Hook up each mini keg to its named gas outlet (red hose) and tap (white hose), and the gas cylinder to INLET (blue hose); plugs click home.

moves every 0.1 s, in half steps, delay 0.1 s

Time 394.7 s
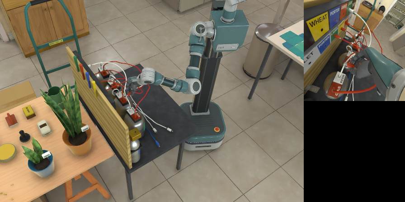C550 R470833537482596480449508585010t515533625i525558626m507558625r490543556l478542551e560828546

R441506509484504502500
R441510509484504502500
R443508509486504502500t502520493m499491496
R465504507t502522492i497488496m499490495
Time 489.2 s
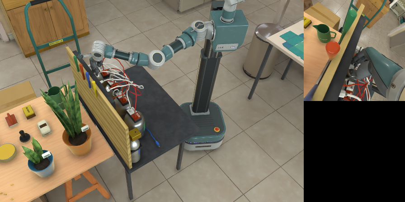C550 R421820563506597475457525587009t514530624i523555625m504553625r490540564l479540557e510789561

Rr500500497l500500498
R503496504t504529489i497486494m502486493r500500497l500500498
Rt503530489i496485494m496485492r500500497l500500498
R502496498i496484494l500501498
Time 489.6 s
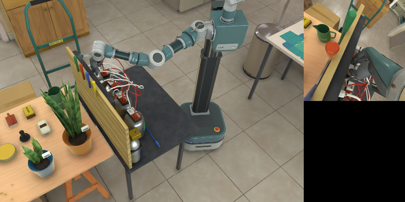C550 R421820563506597475457525587009t514530624i524555626m508553626r490540560l479540555e510789561

R499496492t504532487m497483491r500501497l500501498
R498496490t505533487i497483493l500501498
R498498488l500501498
R498496486i496482492m499482490r500501499
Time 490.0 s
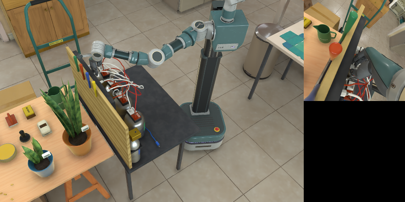C550 R420819563506597475458525587008t512531624i525556626m506554627r490541557l478541552e509788562

R500494484
R498494488
R495496491t507532487i494481492m497480489r499501499
R495500493
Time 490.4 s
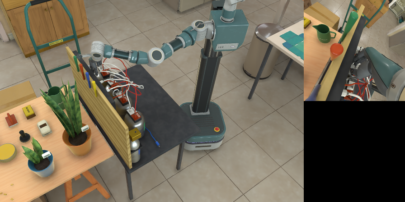C550 R420819562506597476458525588008t512532624i524556627m507555627r490542556l478542551e509787562

R497502490
R498502488
R500500486
R500500490
R502500500
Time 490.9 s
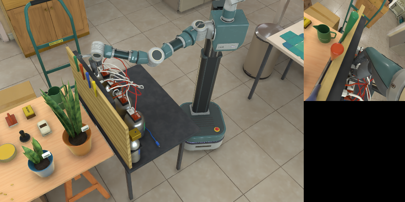C550 R420819562506597476458525587008t511532624i519557626m507554627r490542556l478542551e509788562

R503500506
R503500504
hold
R502500500
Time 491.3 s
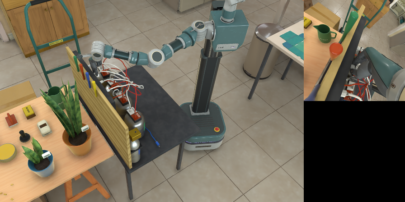C550 R420820563506597475457525587008t512531625i519556626m507553627r490542556l478542551e509789561

hold
Rt503518494i502489496m499491495
Rt500501500i500501500m500500501
Rt500499500m500501500
Rt500499500i499502500m500502500
R502498502t500499500i499502500m500502499
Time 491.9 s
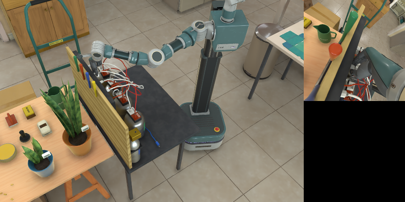C550 R420820563506597475457525587013t512528625i519557626m507555628r490542556l478542551e509789562

Rt501499499i499503500m500503499r500500501
Rt502495499i500508499m500512498r500498503l500500502
Rt503495499i501507499m500510499r500498506l501498505
Rt502498500i503505499m500506499r500500504l500499503
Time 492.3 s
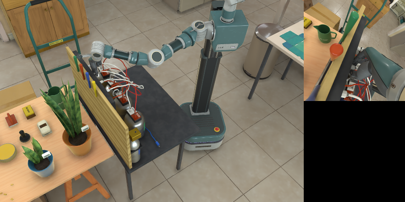C550 R420820563506597475457525587023t513525624i519563626m507563626r490541558l478542553e509789562

Rt501502501r500500503l501498504
Rt501504500i503500500r500500502l501499504
Rt501504500l501499503
R505496503r500500502l500500502
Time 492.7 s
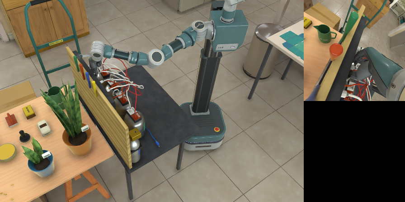C550 R420820563506597475457525587024t515526624i523566625m507566625r490540563l479539558e509789562

Rr500500502
R510488511r500500502
R519474521r500500502
R538468535
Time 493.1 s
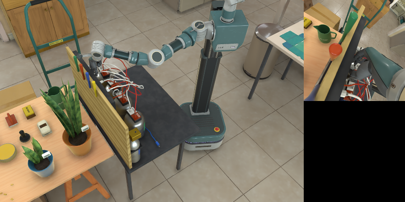C550 R421818564506597475457525587023t515528624i523565625m507566625r490540565l478539559e510789560

R558472546
R575480553e537532466
R584484558e541530465
R570490550e534518473
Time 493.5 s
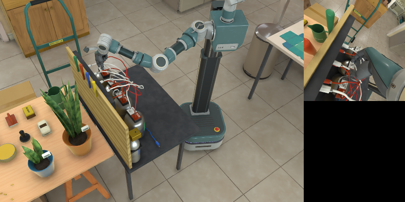C550 R433813573505597475457525587023t515528624i523565625m507566625r490540566l478539559e519795553

R536494527e516504487
R509500509e502496498
hold
hold
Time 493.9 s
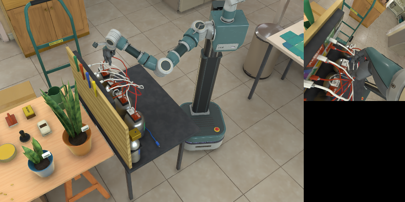C550 R440812578506597475457525587023t515528624i523565625m507566625r490540566l478539559e521796551

hold
hold
hold
R503498504
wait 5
R540478482507490505500e534500473
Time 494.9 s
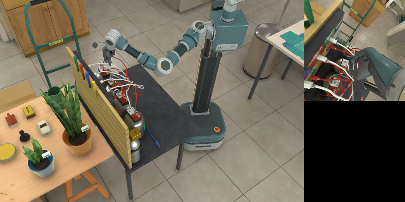C550 R440812578506597475457525587023t515528624i523565625m507566625r490540566l478539559e521795551

R577458462514480510500e576504444
R597444447521478515500e592518441
R595444447523480519500
R589452448525480520500
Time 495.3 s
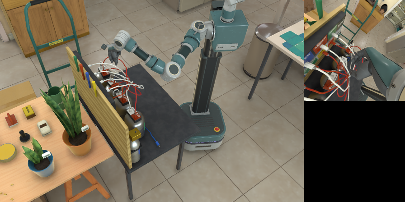C550 R454804570500599486445512583023t515528624i523565625m507566625r490540566l478539559e539799540

R589462448525480520500
R593468443526482522500
R596474441522482525500
R598480439520480525500e581572512
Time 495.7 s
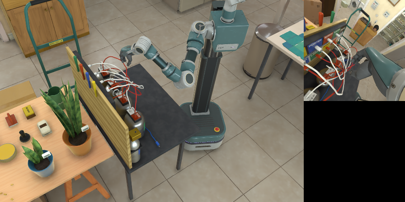C550 R470797561487599501436490576023t515528624i523565625m507566625r490540566l478539559e553808537

R596486441518478526500
R594494439516478526500
R594502437514478526500
R591514436512476526500e562576549
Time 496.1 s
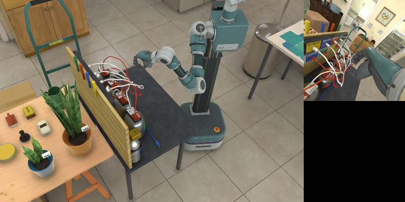C550 R491794546464593512429465561023t515528624i523565625m507566625r490540566l478539559e576826543

R587528436508474527500e528588566
R581542437506474525500e504588578
R576552438503472522500e496578580
R567562437501470518500e486568579
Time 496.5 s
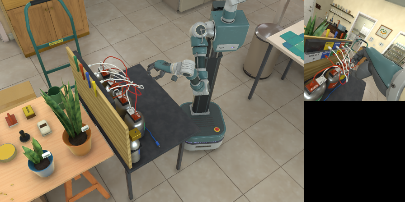C550 R508800533445583509428447545023t515528624i523565625m507566625r490540566l478539559e580843558

R562572440500470514500e493560576
R552582444500470510500e503550570
R544588447497470507500e488544569
R533592450496470501500e482536566
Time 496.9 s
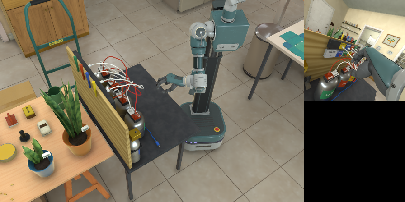C550 R520815519436577496426440529023t515528624i523565625m507566625r490540566l478539559e578855573

R524596456497470494500e491530562
R516600459498470490500e495524557
R510602462500468486500e466522554
R503602467501470482500e429516549
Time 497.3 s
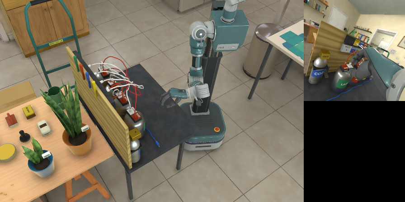C550 R524836509441579481419443513023t515528624i523565625m507566625r490540566l478539559e575860586

R495602470505470479500e408506544
R492602475507472477500e409498540
R488600477508472474500e436498534
R485596480512474472500e464500528
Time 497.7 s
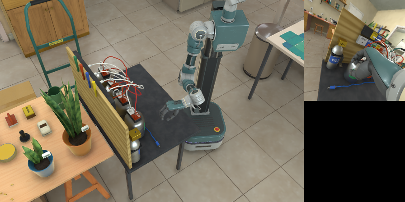C550 R524858502459587473411455493023t515528624i523565625m507566625r490540566l478539559e558861594

R481592483512474472500e477498522
R476588487514476472500e476496518
R472588490516476471500e473494510
R471590494516480473500e472494502
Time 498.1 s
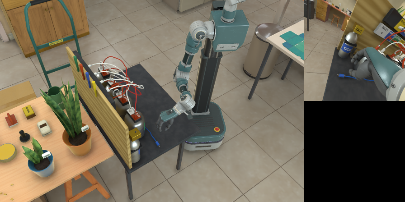C550 R520878498482596477407476473023t515528624i523565625m507566625r490540566l478539559e553860598

R473592496516484473500e473492498
R480596499515488478500
R486592502511492482500
R497560505
